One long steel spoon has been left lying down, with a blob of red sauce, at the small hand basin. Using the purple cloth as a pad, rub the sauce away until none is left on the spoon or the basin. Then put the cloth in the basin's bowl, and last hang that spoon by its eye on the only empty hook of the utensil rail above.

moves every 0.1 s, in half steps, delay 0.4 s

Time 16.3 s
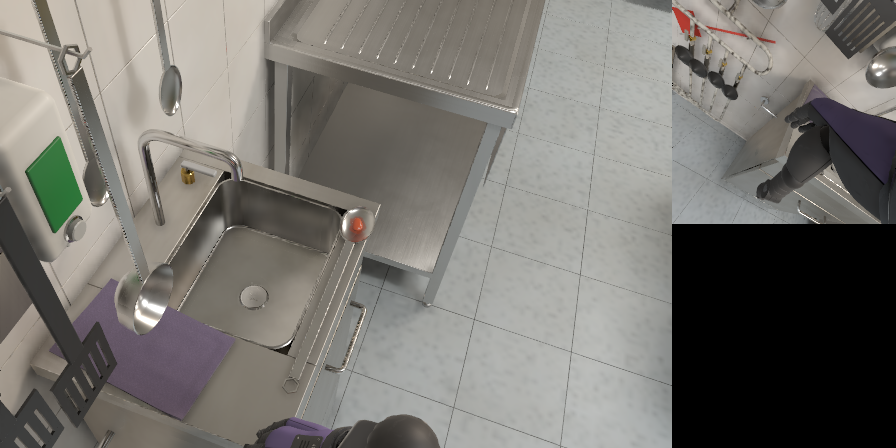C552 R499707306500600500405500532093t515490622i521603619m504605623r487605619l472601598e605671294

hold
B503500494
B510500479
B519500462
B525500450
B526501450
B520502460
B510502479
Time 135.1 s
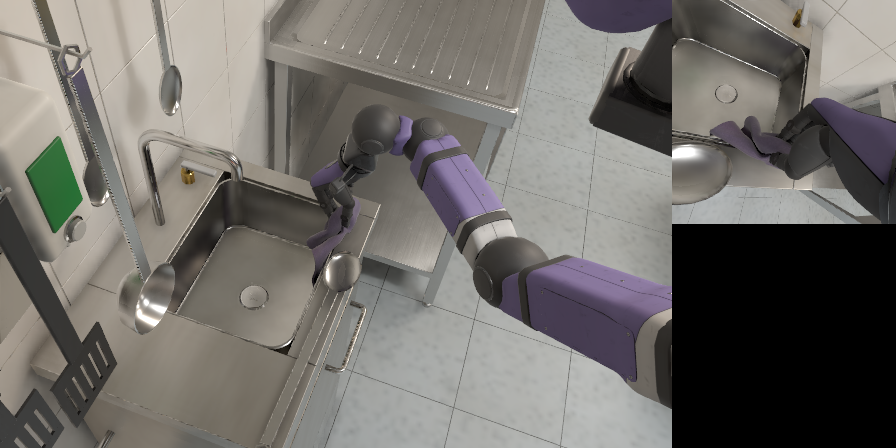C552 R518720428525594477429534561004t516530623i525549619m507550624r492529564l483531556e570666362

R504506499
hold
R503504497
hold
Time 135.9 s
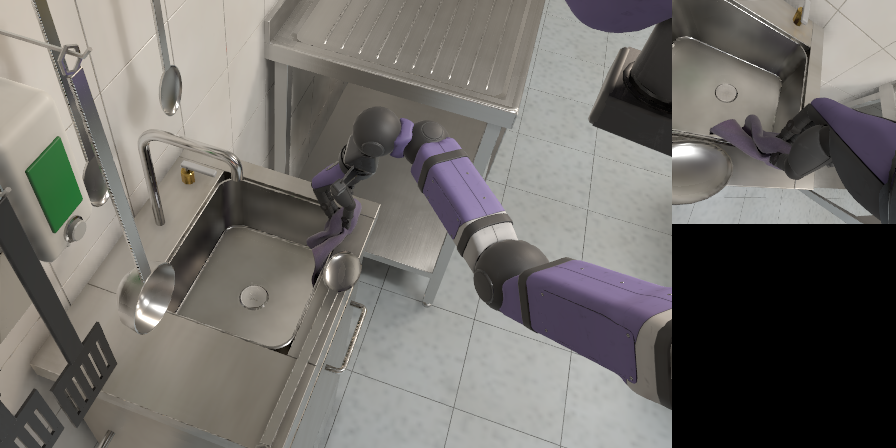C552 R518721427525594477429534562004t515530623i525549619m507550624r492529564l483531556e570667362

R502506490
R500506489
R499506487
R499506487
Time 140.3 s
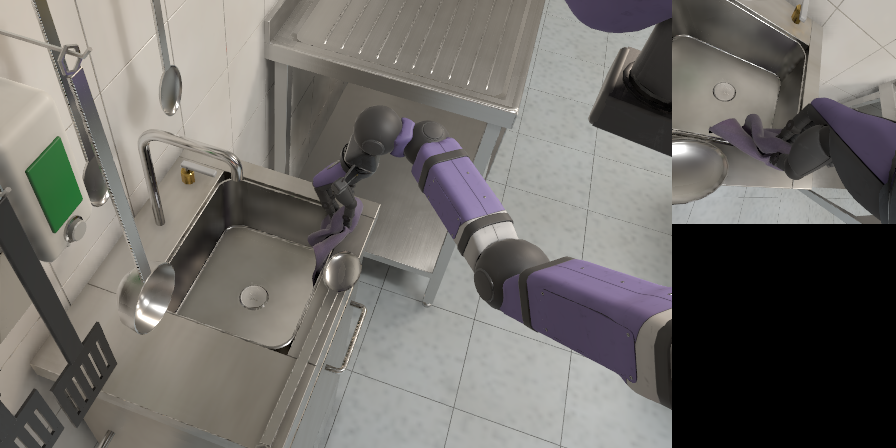C552 R519721429525594477429534562004t515530623i525549619m507550623r492529564l483531556e570666362

hold
hold
R490504498
R477502500501500501500
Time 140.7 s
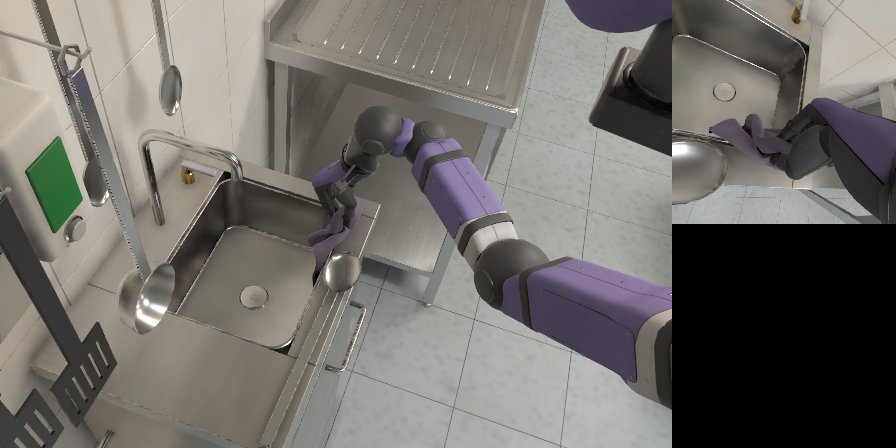C552 R519721429525594477429534562004t515530623i525549619m507550623r492529564l483531556e570666362

R470504498507498507500
R470510492511498512500
R472514488514496514500
R471514489517496517500
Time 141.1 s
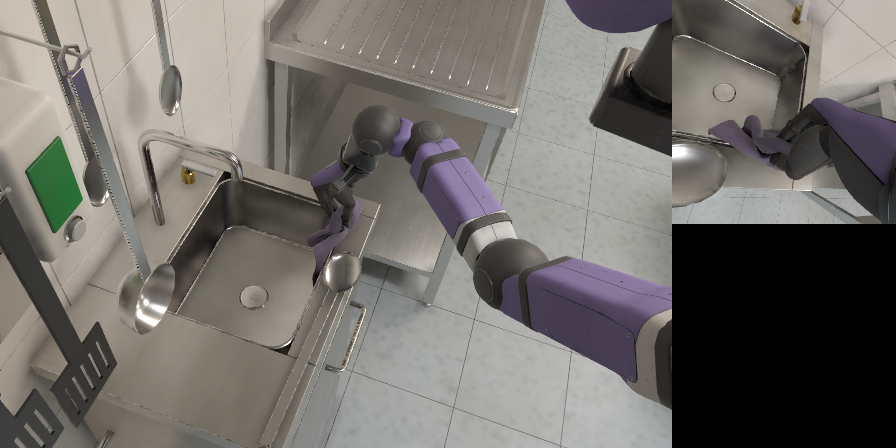C552 R517721429525594477429534562004t515530623i525549619m507550623r492529564l483531556e570666362

R478512491514498514500
R482508493508498511500
R490502498
R497502500503500503500
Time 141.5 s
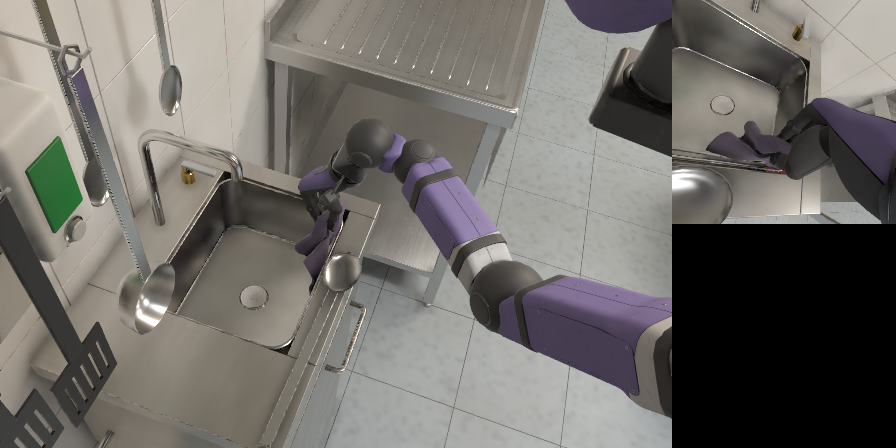C552 R511723428517597486425523562004t516530623i525549619m507550624r492529564l483531556e569671356

hold
hold
hold
hold
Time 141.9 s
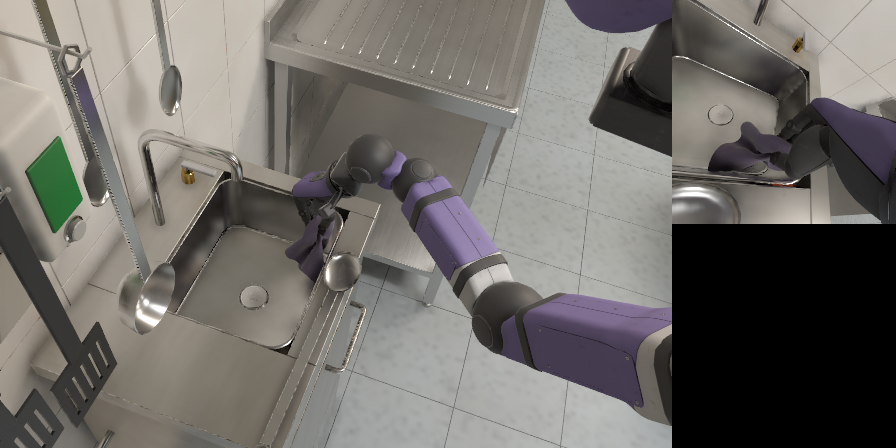C552 R507725427511599491423514562004t516531623i525550620m507550624r492529564l483531556e570676351

hold
hold
hold
hold
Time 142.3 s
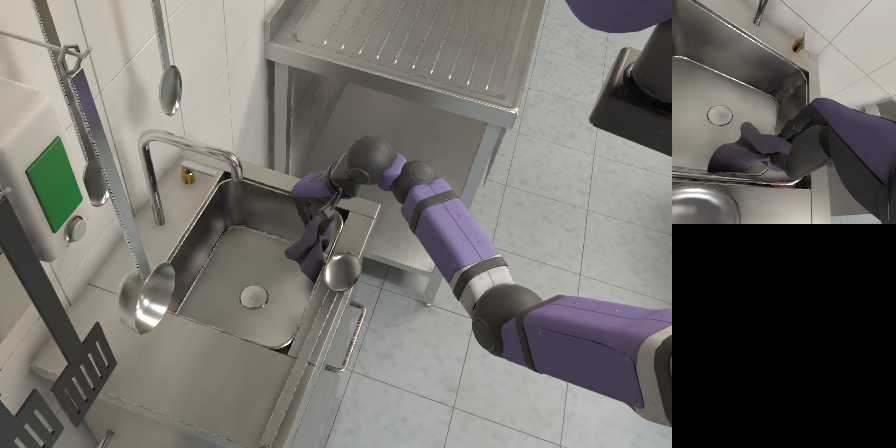C552 R507725427511599491423514563004t516531623i525550620m507550624r492529564l483531556e570676351

hold
hold
hold
hold
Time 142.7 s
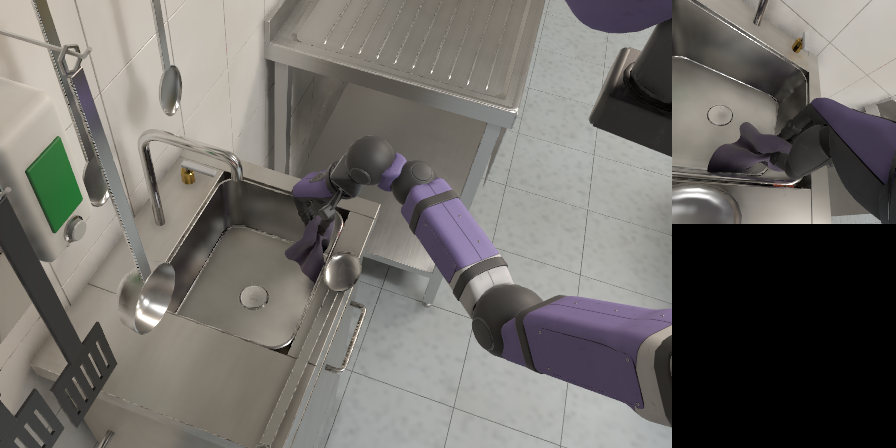C552 R507725427511599491423514563004t516531623i525550620m507550624r492529564l483531556e570676351

hold
hold
hold
hold
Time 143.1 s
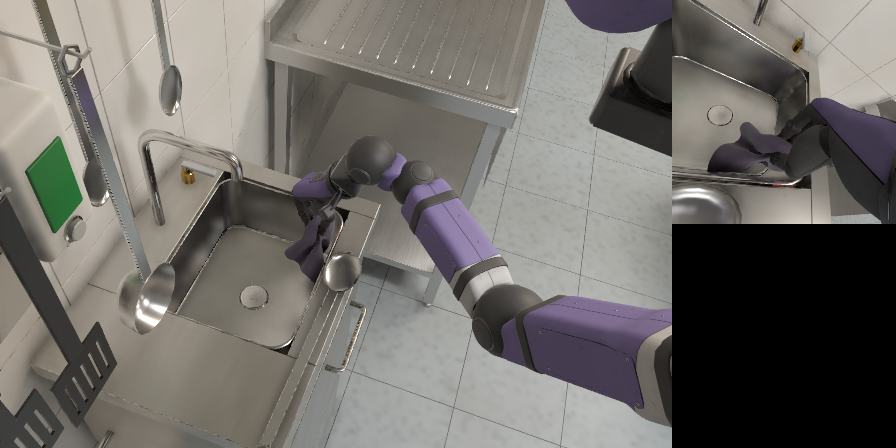C552 R507725427511599491423514563004t516531623i525550620m507550624r492529564l483531556e570676351

hold
hold
hold
hold
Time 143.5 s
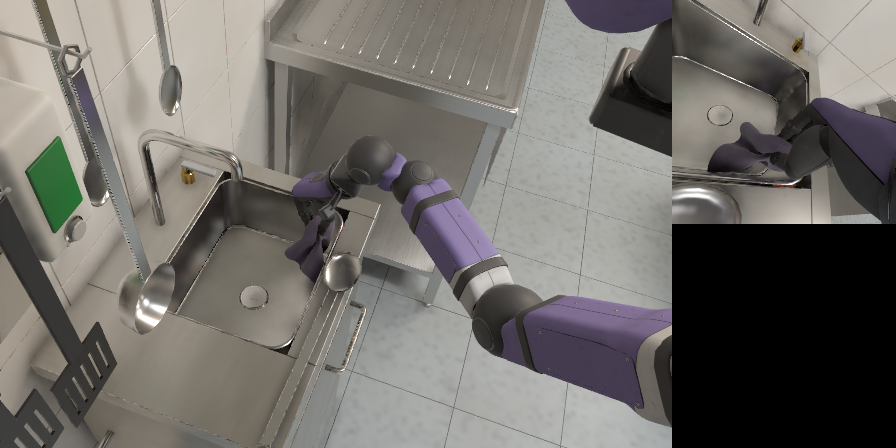C552 R507725427511599491423514563004t516531623i525550620m507550624r492529564l483531556e570676351

hold
hold
hold
R509492495496500496500
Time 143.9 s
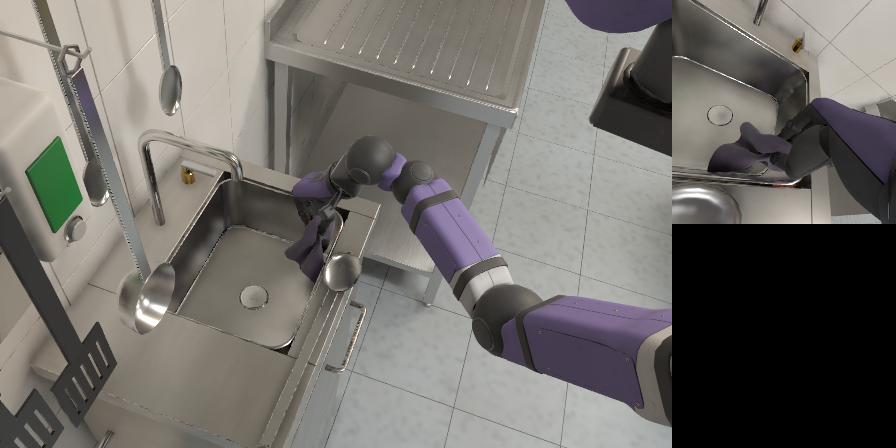C552 R507725427511599491423514563004t516531623i525550620m507550624r492529564l483531556e570676351

R517484489492500491500
R520478489490502490500
R520480486489502488500
R522480485489502486500
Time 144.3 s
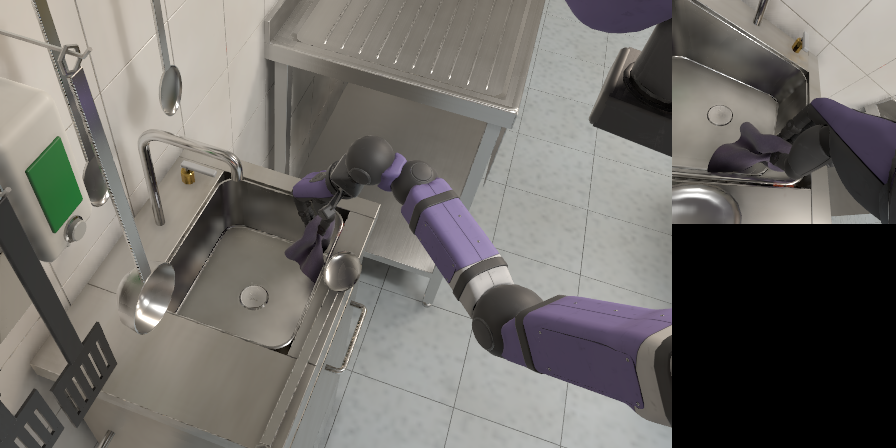C552 R507725426511599491423514563004t516531623i525550620m507550624r492529564l483531556e570676351

R524480488489502486500
R519488490490502490500
R513498493492502491500
R506508494
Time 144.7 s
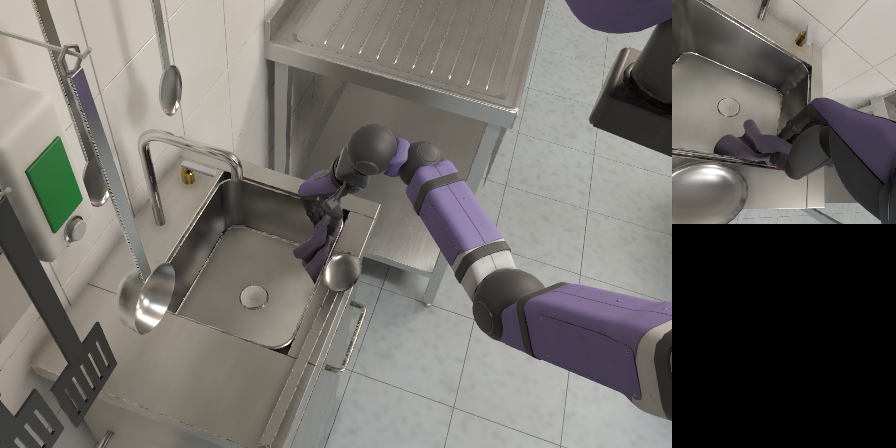C552 R512721423519597484426525562004t516531623i525549620m507550624r492529564l483531556e570673355

R500512500
R499512499
hold
R500502500
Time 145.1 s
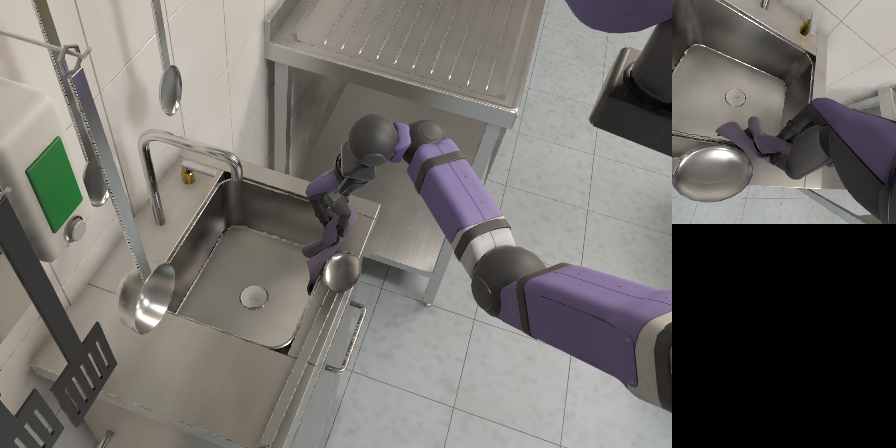C552 R516719421525594478429533562004t515530623i525549619m507550624r492529564l483531556e569668360

hold
hold
hold
hold
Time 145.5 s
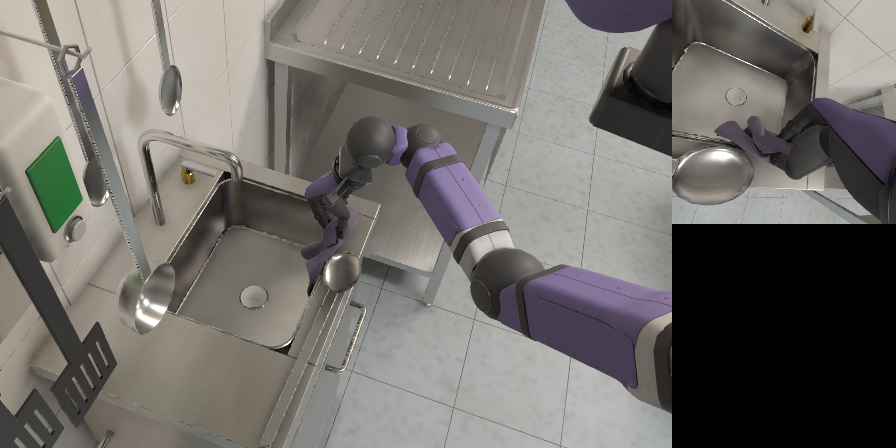C552 R516720421526594478429534562004t515530623i525549619m507550623r492529564l483531556e569668360

R501504499
R504506499
R504508499
R504508499
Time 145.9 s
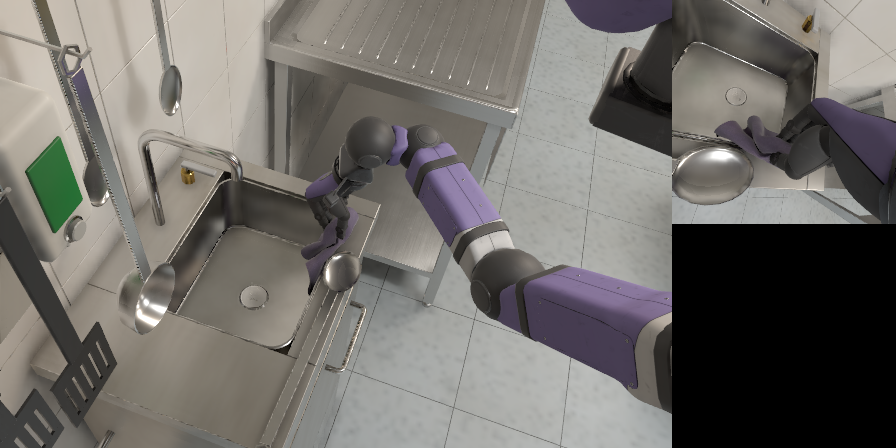C552 R516720421526594478429534562004t515530623i525549619m507550623r492529564l483531556e569668359

R504510496
R506510497
R507510496
R507510496
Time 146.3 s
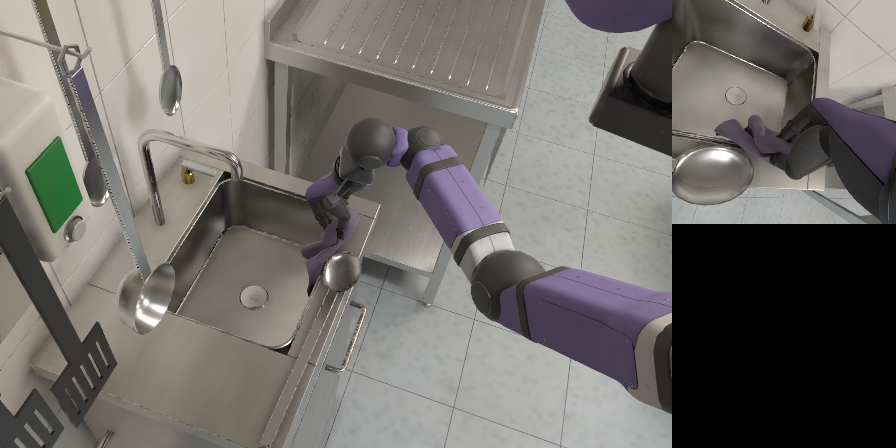C552 R516721421526594478429534562004t515530623i525549619m507550623r492529564l483531556e569669359

R507512496
hold
hold
R509512495
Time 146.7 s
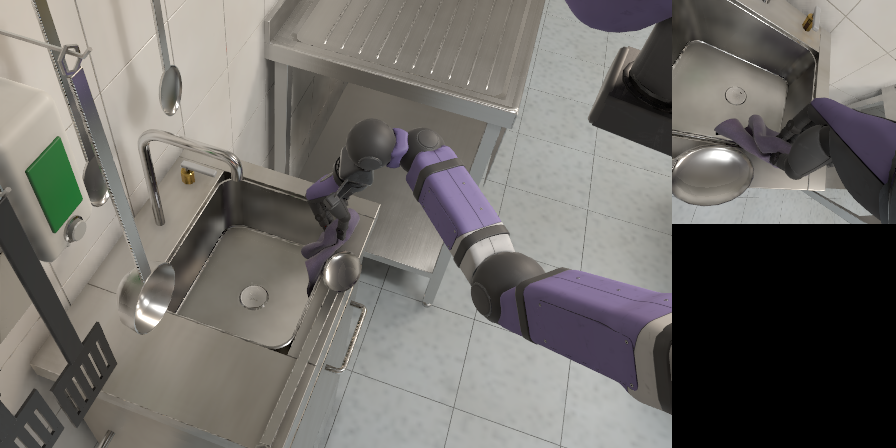C552 R516721421526594478429534562004t515530623i525549619m507549623r492529564l483531556e570669359

hold
hold
hold
hold
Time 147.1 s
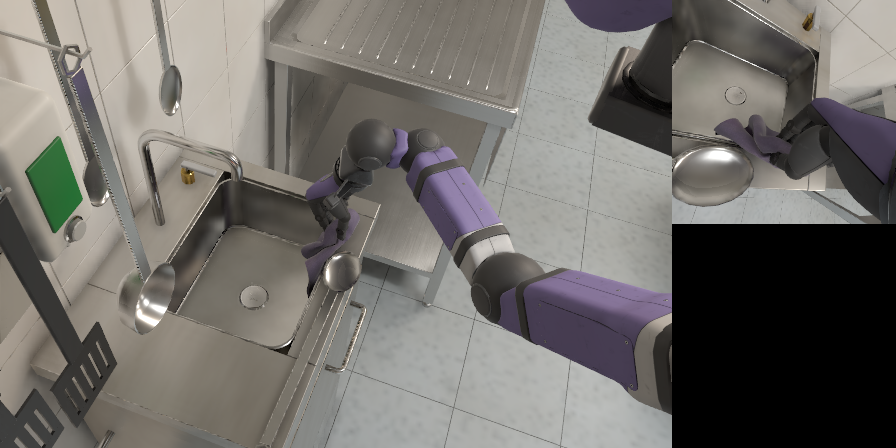C552 R516721421526594478429534562004t515530623i525549619m507549623r492529564l483531556e570669359

hold
hold
hold
hold
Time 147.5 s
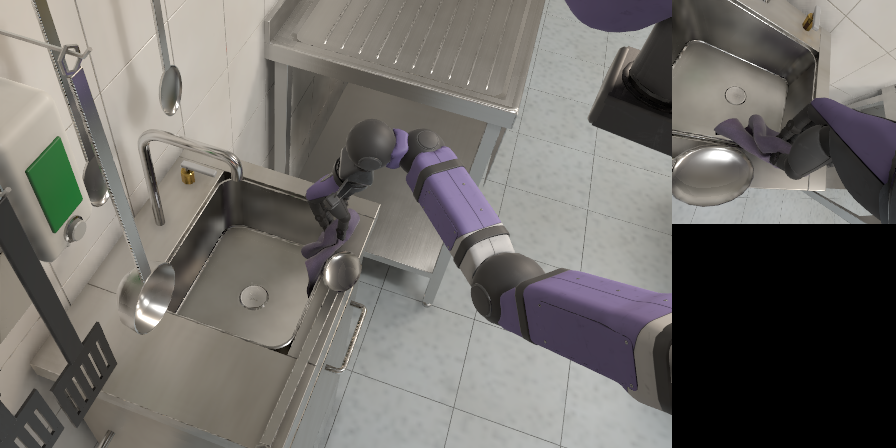C552 R516721421526594478429534562004t515530623i525549619m507549623r492529564l483531556e570670358

hold
R509510497
R510512502
R510512502
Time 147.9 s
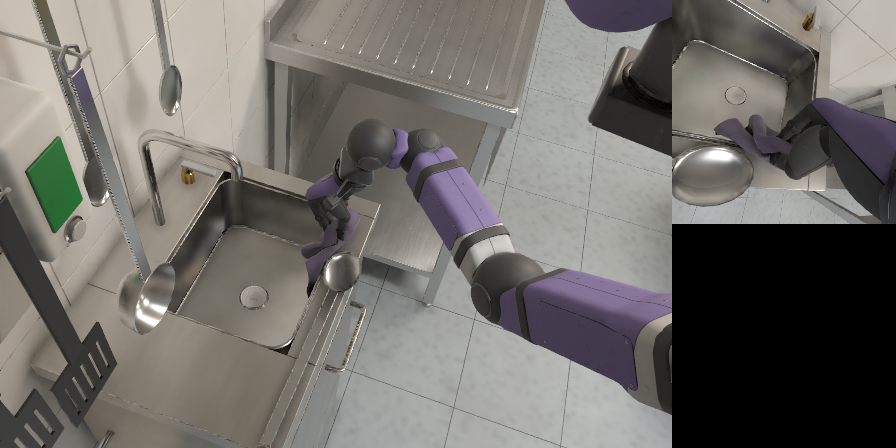C552 R516721421526594478429534562004t515530623i525549619m507549623r492529564l483531556e570670358

R510512502
R511512500
R511510500
R511512500
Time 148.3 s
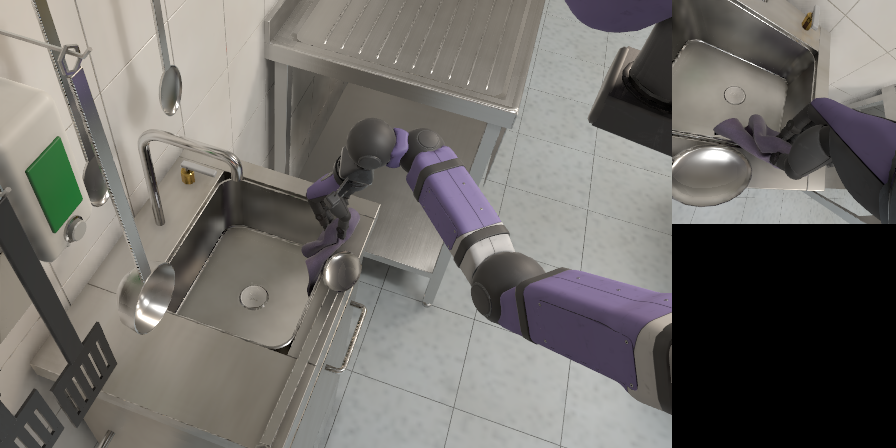C552 R516721422526594478429534562004t515530623i525549619m507549623r492529564l483531556e570669359

R511512503
R510512502
R511512500
R511512500
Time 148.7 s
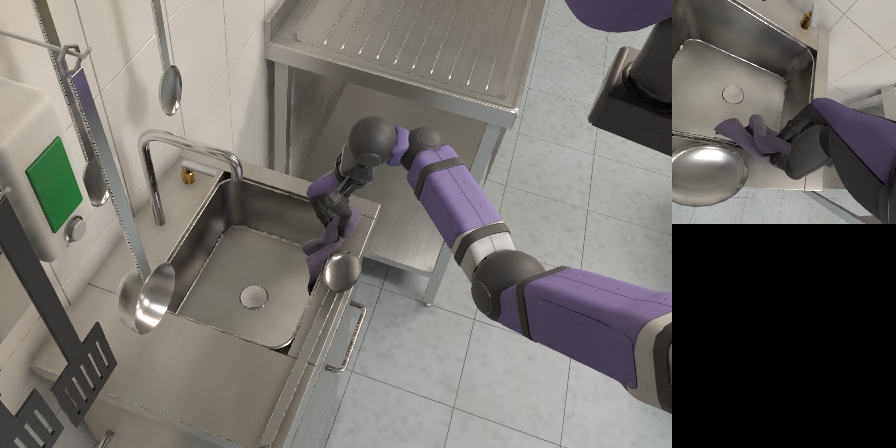C552 R517721423526594478429534562004t516530623i525549619m507549623r492529564l483531556e570669359

R511512503
R510512502
R511512500t505543477
R511512500
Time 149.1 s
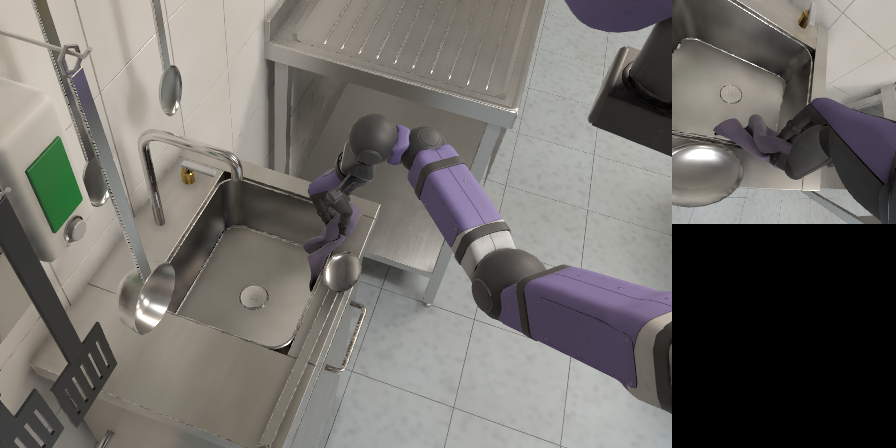C552 R517721425526594478429534562004t516530623i525549619m507549623r492529564l483531556e570669360

R513512502
R513512502
R513512502
R511512503
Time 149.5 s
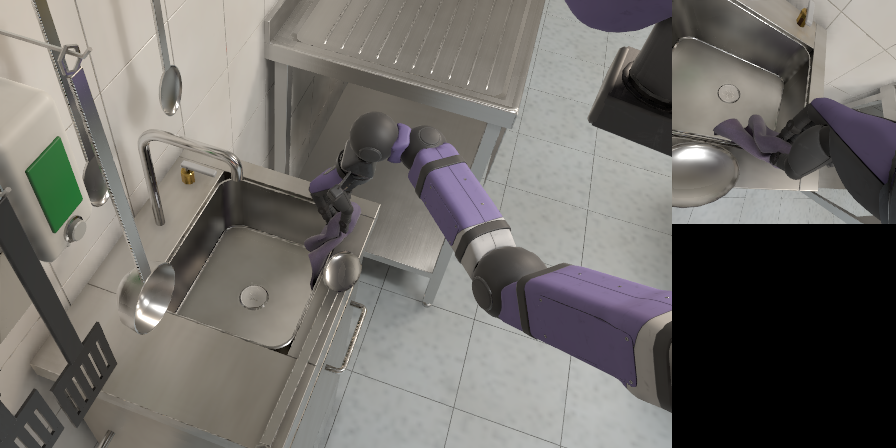C552 R517721426526594478429534562004t516530623i525549619m507549623r492529564l483531556e570668360

R511512503
R511512500
R511512500
R513512502
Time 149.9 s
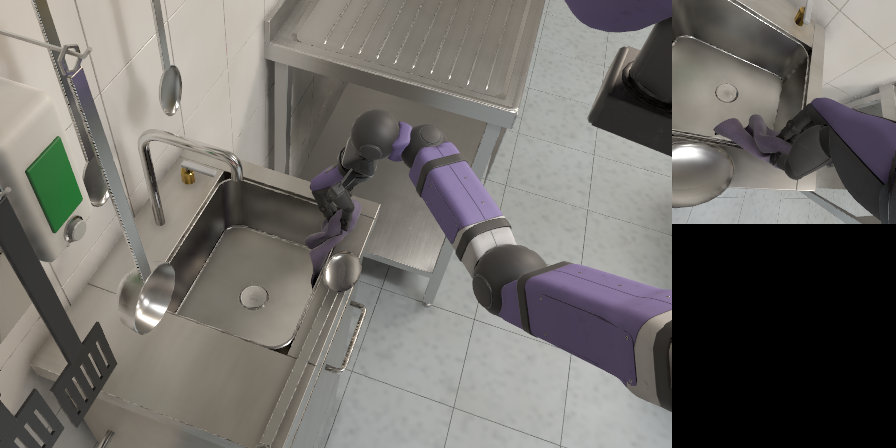C552 R518721427525594478429534562004t516530623i525549619m507549623r492529564l483531556e570668361

R513512502
hold
hold
hold
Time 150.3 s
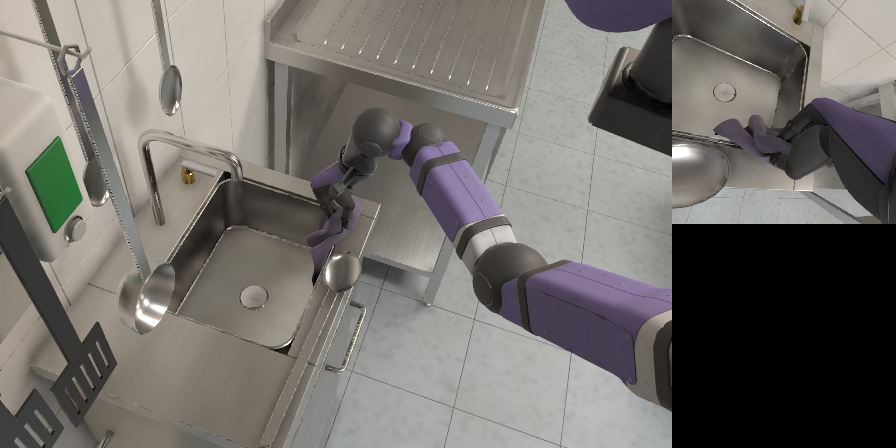C552 R518721428525594478429534562004t516530623i525549619m507549623r492529564l483531556e570667361

hold
hold
hold
hold
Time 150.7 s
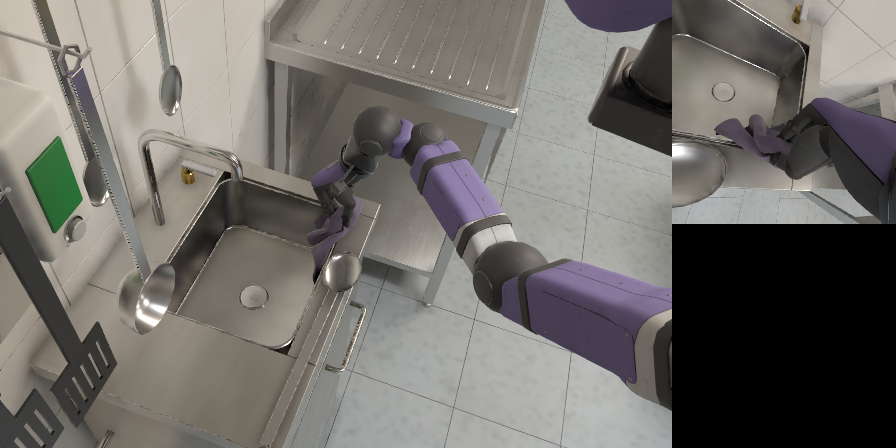C552 R518721429526594478429534562004t516530623i525549619m507549623r492529564l483531556e570667361

hold
hold
hold
hold
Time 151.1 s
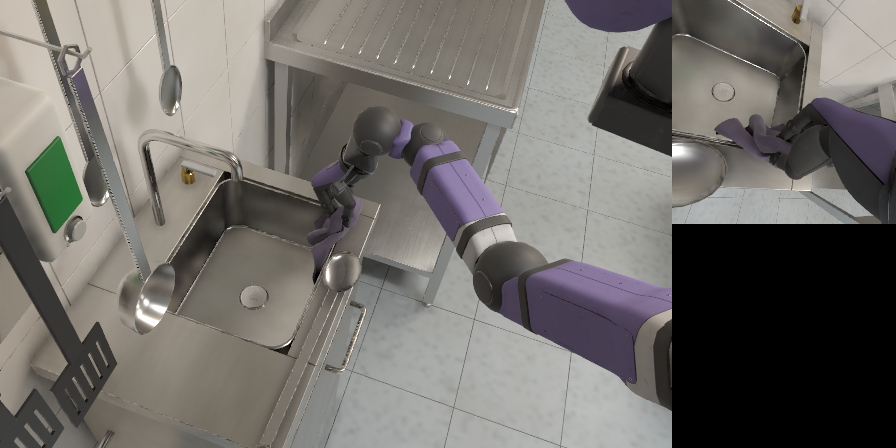C552 R518721429526594478429534562004t516530623i525549619m507549623r492529564l483531556e570667361

hold
R497510497
R484508498500500500500
R477510494506498506500
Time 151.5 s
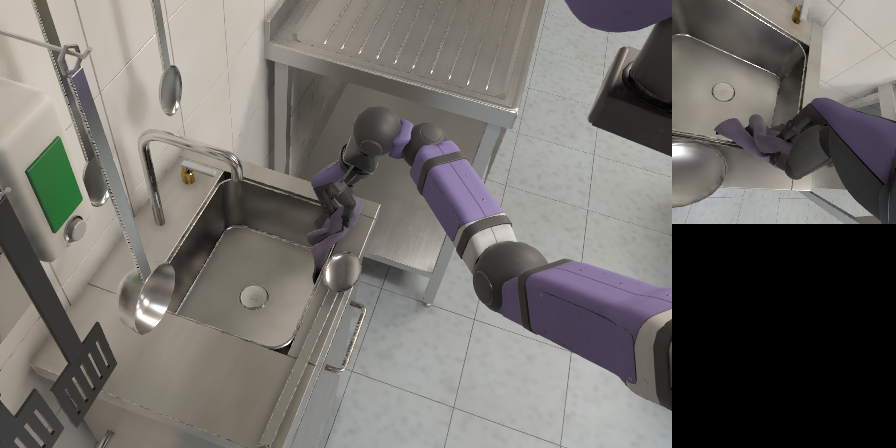C552 R518721429526594478429534562004t516530623i525549619m507549623r492529564l483531556e570667361

R475512488510498513500
R473516484512496516500
R472516488514496517500
R476514490512498516500
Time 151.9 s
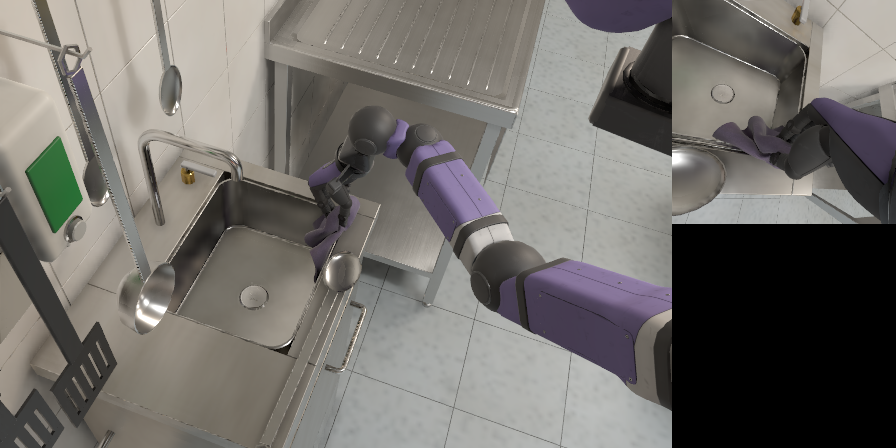C552 R516722429525594478429533562004t516530623i525549619m507550623r492529564l483531556e569667361

R485508493511498512500
R490502496
R496502498
hold
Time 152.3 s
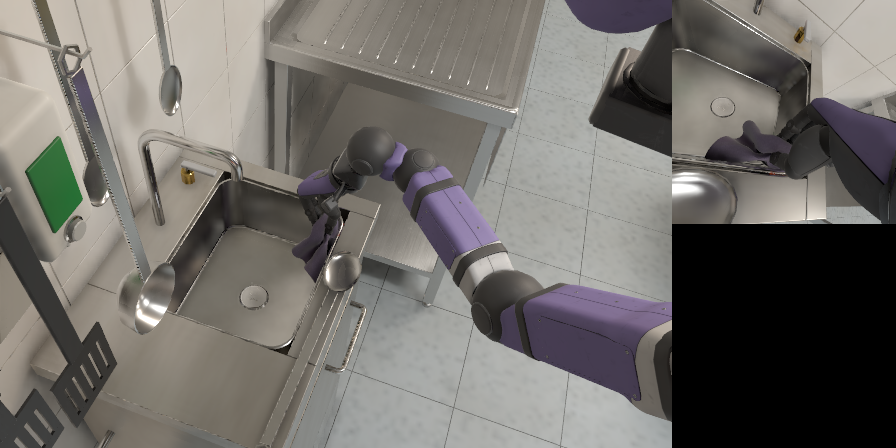C552 R510725427515598487424520562004t516531623i525549620m507550624r492529564l483531556e570673354

hold
hold
hold
hold
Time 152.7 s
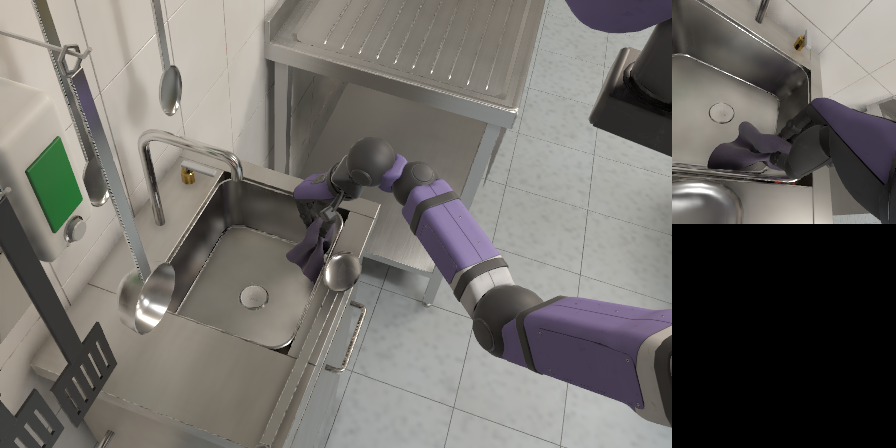C552 R508726426512599491423515562004t516531623i525550620m507550624r492529564l483531556e571676350

hold
hold
hold
hold
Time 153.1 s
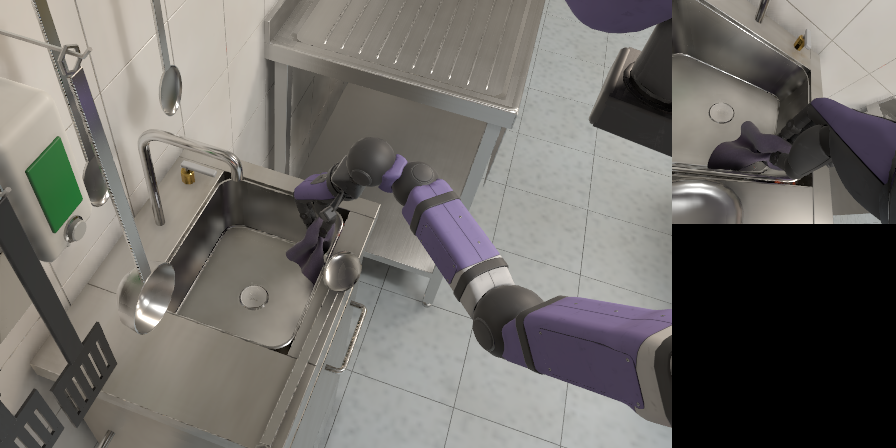C552 R508726426512599491423515562004t516531623i525550620m507550624r492529564l483531556e571676350

hold
hold
hold
hold
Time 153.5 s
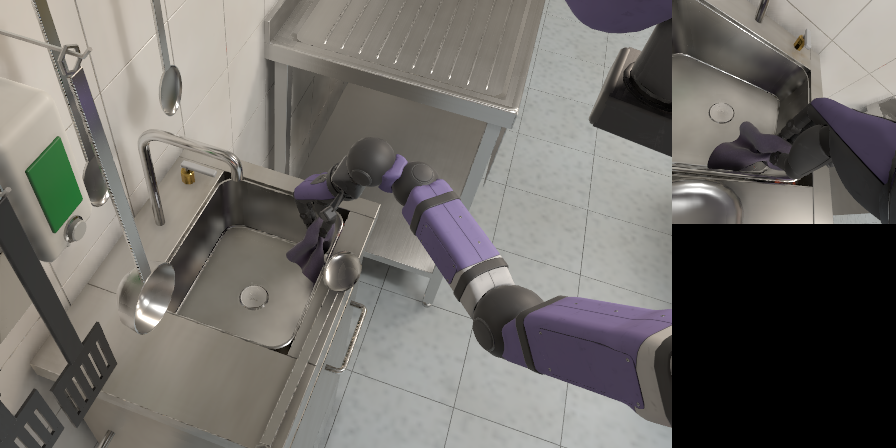C552 R508726426512599491423515562004t516531623i525550620m507550624r492529564l483531556e571676350

hold
hold
hold
hold
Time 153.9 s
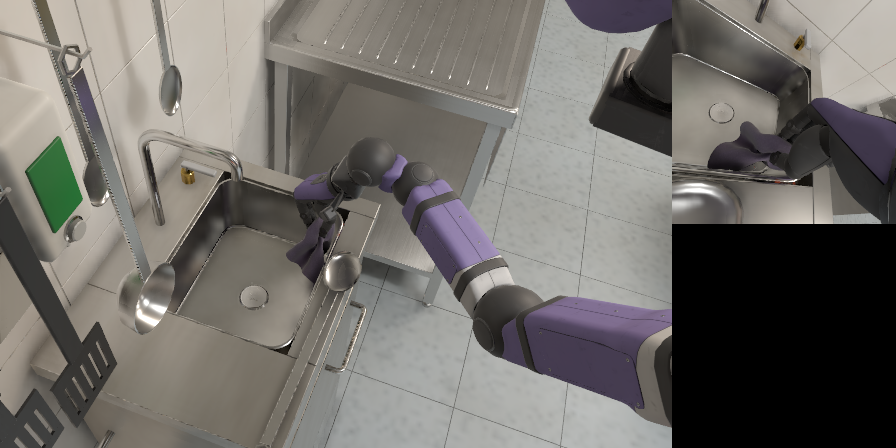C552 R508726426512599491423515562004t516531623i525550620m507550624r492529564l483531556e571676350

hold
hold
hold
hold
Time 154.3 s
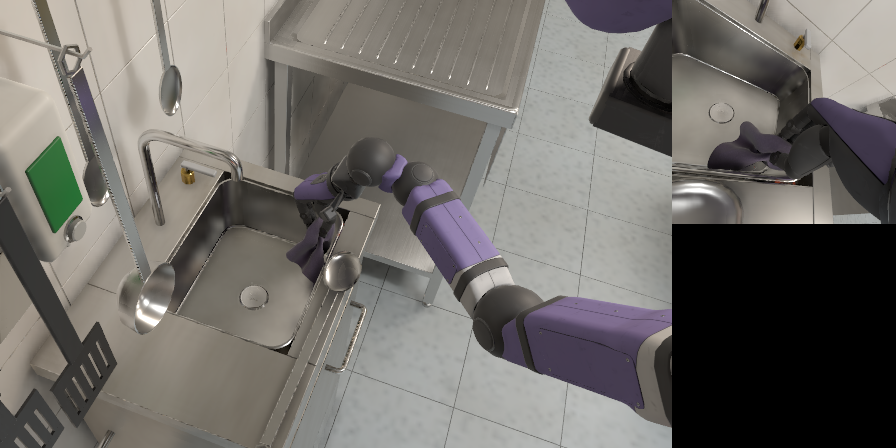C552 R508726426512599491423515562004t516531623i525550620m507550624r492529564l483531556e571676350

hold
hold
hold
R507490490496502496500
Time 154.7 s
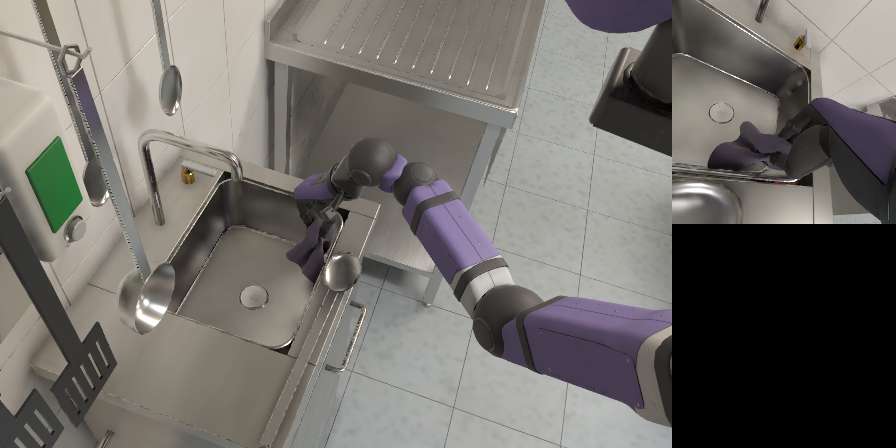C552 R508726426512599491423515562004t516531623i525550620m507550624r492529564l483531556e571676350

R514482483492502491500
R517476481490502490500
R519476479489502488500
R517476478488502487500
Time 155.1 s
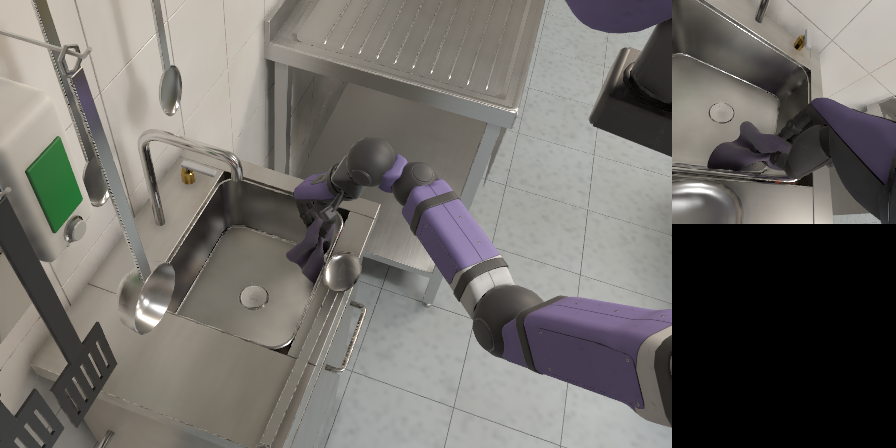C552 R508726426512599490423515562004t516531623i525550620m507550624r492529564l483531556e571676350

R517478481489502488500
R514488486490502490500
R512502489493502493500
R504510493
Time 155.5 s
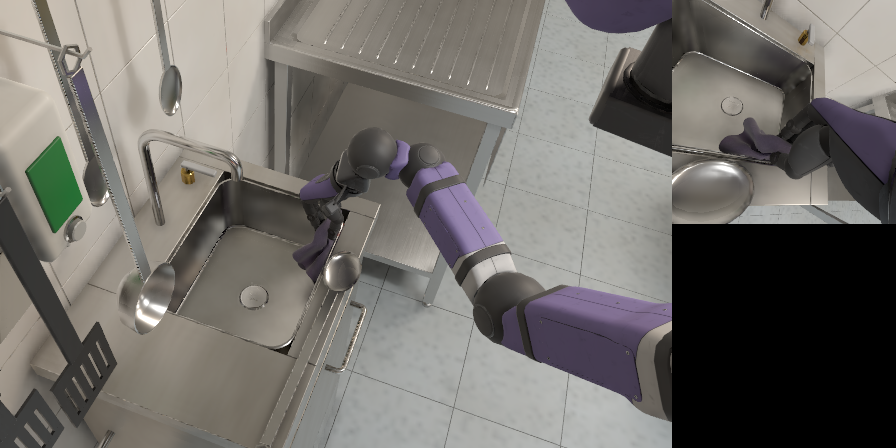C552 R512721421519597483426526562004t516531623i525550620m507550624r492529564l483531556e571674354

R502516496497500497500
R500512500
hold
hold
